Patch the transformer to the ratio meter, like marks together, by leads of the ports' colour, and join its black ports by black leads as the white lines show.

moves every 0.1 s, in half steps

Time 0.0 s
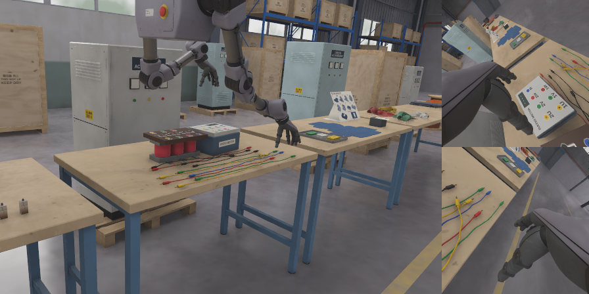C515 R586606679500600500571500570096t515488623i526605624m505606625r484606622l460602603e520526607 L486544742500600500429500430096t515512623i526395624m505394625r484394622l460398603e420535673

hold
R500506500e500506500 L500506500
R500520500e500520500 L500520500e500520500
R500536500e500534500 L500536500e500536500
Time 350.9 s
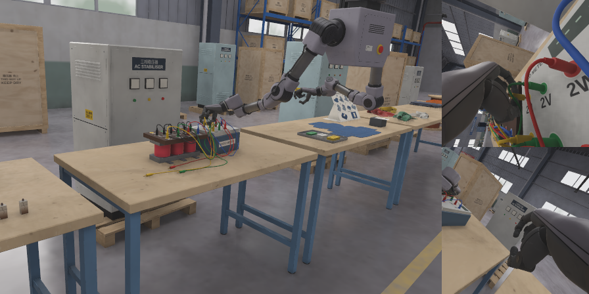C515 R629569830441580510423440521010t515529608i522564610m505543575r489540566l473538559e720553755 L481600741460580456590524463001t513465608i522445610m505455563r488456555l472460551e580544700

L500508500520498492500t504488495i499512493
L500508500521498490500t505486494i499513492
L500506500524498490500t505484492i499515490
L500504500524498490500t506482491i499517489
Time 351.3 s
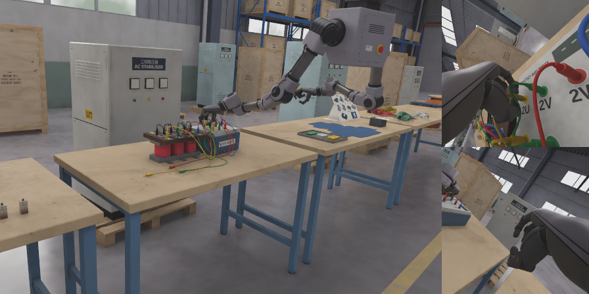C515 R629569830441580510423440521010t515529608i522564610m505543575r489540566l473538559e720553755 L481602741466589469592524468000t512465608i522445610m505455562r488456555l472460551e579545696

L499504499521498490500t506481490i499518487
L501508501514498495500
L504514501t506480489i499519486
L504522501
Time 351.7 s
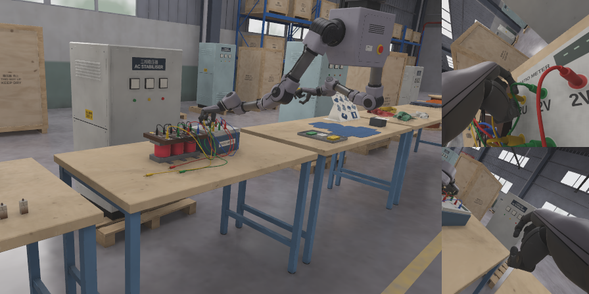C515 R629569830441580510423440521010t515529608i522564610m505543575r489540566l473538559e720553755 L481603741469592477593523471000t511465608i522445611m505455562r488456555l472460551e579546694

L504526499
L507530496
L510534493
hold
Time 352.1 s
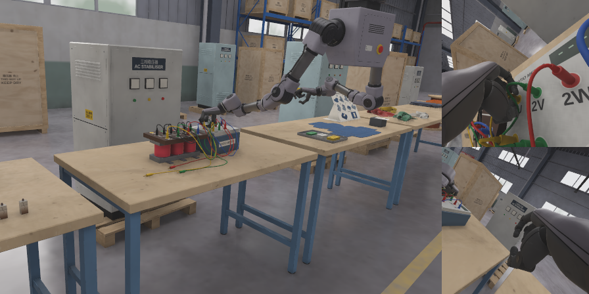C515 R628569830440580510423440521010t515529608i522564610m505543575r489540566l473538559e720553755 L482605742469592477593524471000t510464607i521456604m505454561r488456555l472460551e580546695

hold
L504526490t508479490i500508496r500501501
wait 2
Lt508479490
hold
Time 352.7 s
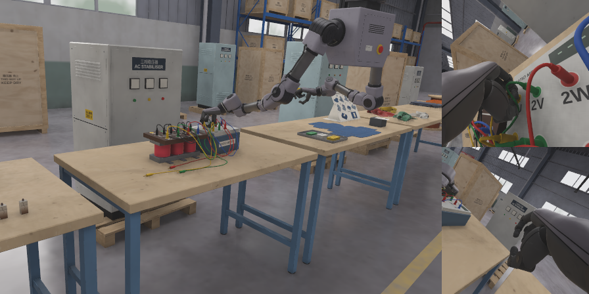C515 R628569830440580510423440521010t515529608i522564610m505543575r489540566l473538559e720553755 L482605742469592477593524471000t510463608i520459604m505453562r488457555l472460551e580546694

L501502499500500500500i499507495
hold
Lt508479489i499508494
Li499509493
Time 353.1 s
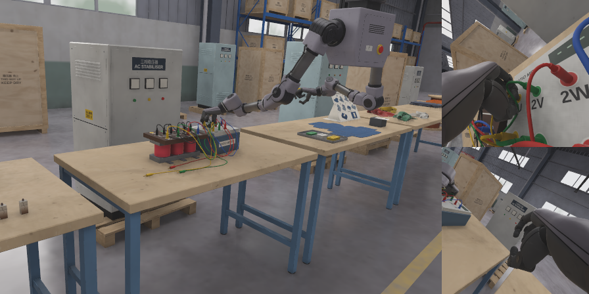C515 R629569830441580510423440521010t515529608i522564610m505543575r489540566l473538559e720553755 L483605742469592477593524471000t510461608i520459604m505454563r488457555l472460551e580546694

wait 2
Li500506495
hold
Li500504496m500501500
Lt507489493i500496501m500502503r500501503l500501502
Lt506503498i502482505m500503508r500501506l500501504
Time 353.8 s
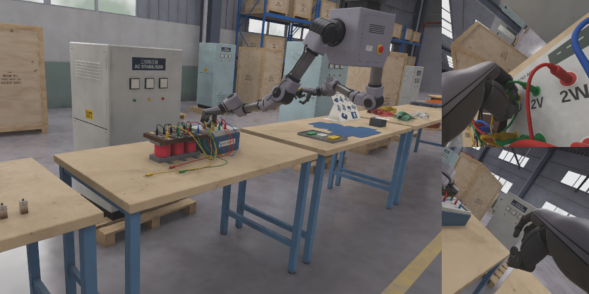C515 R629569830441580510423440521010t515529608i522564610m505543575r489540566l473538559e720553755 L483605742469592477593524471000t510460608i520460603m505455564r488458557l472460552e580546694

Lt504510500i502476507m500502510r500502509l501503506
Lt505512500i502478507r500502509l500502507
Lt504511501m500499507r500501507
L500508497t503508500m500499508r500500505
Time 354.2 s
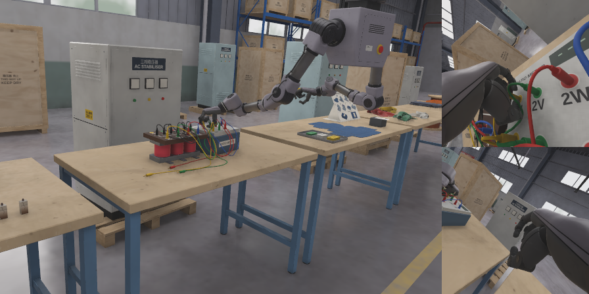C515 R629569830441580510423440521010t515529608i522564610m505543575r489540566l473538559e720553755 L483604742468592477592525471010t515472608i522437609m505458570r489460567l473463559e580546694

Lt503505500m500498507
Lm500498508r500500502
Lt501500500m500498507
L499506496m500498507r500500499
L499498496496500499500t499498500m500497507r500500499
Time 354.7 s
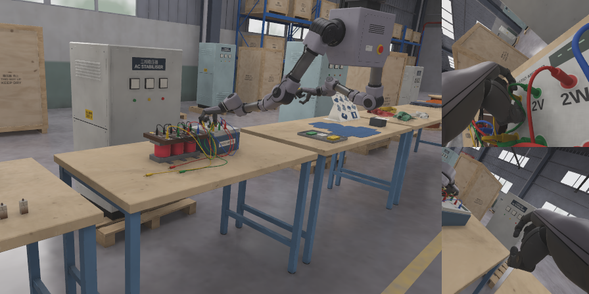C515 R629569830441580510423440521010t515529608i522564610m505543575r489540566l473538559e720553755 L483604742468592477592525471012t517475608i522436609m505458572r489460569l473463560e580546694

L496490496493500501500m500497507r500500499
L493488498491502506500t499498500r500500499
L494490500490502507500
L494494500490502504500t499498500m500499500r500500499
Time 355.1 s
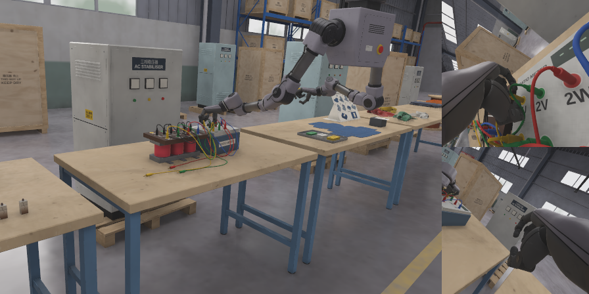C515 R629569830441580510423440521010t515529608i522564610m505543575r489540566l473538559e720553755 L482602742465590472591526469012t516472608i522436609m505456579r489460567l473463560e580546695

L496498501493502504500r500500499
L497498500m500500498
R500502500 Lm500501497
Lm500501497
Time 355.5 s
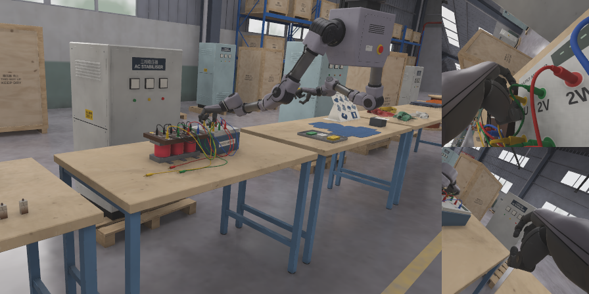C515 R629569830441580510423440521010t515529608i522564610m505543575r489540566l473538559e720553755 L482601742463588470591527467010t515471608i522436609m505455577r489460566l473463560e580546696

hold
L500496503m500501499
L504478510499498501500
L505456517m500500499
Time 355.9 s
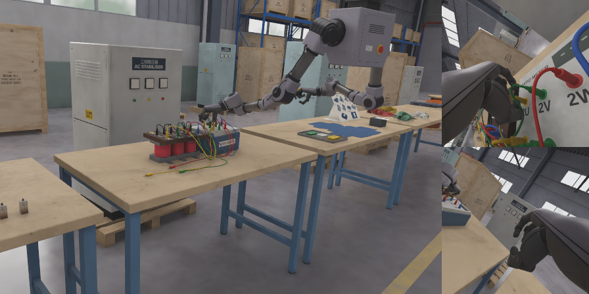C515 R629569830441580510423440521010t515529608i522564610m505543575r489540566l473538559e720553755 L482599743463588469591527467010t515471608i522436609m505457575r489460566l473463560e581546696

L501436524500498503500
L498420524499498504500
L498406524499496504500
L498398521
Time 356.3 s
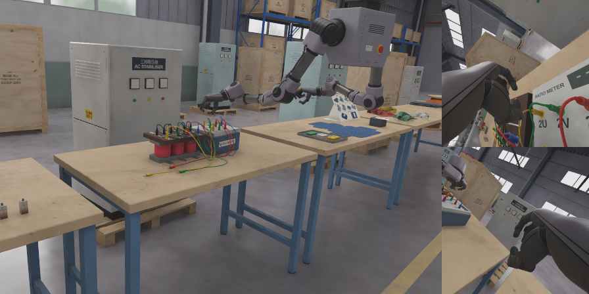C515 R629569830441580510423440521010t515529608i522564610m505543575r489540566l473538559e720553755 L482585747461587468590529468010t515471608i522436609m505456574r489460566l473463560e581545698

L501396518
L507392516500500497500
L514398514499506493500
L521402516499514490500
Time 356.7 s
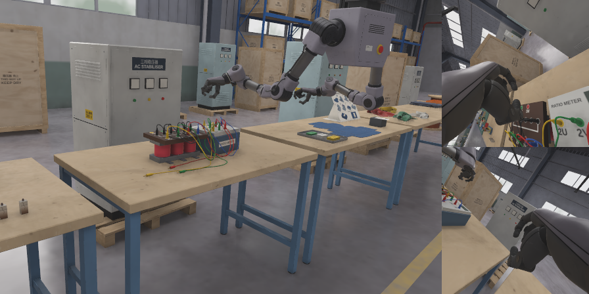C515 R629569830441580510423440521010t515529608i522564610m505543575r489540566l473538559e720553755 L484560751463587469591527468010t515471608i522436609m505456574r489460566l473463560e579543702

L534420520500526486500
L542446526500538483500
L545480529500542483500
L545506532502544484500
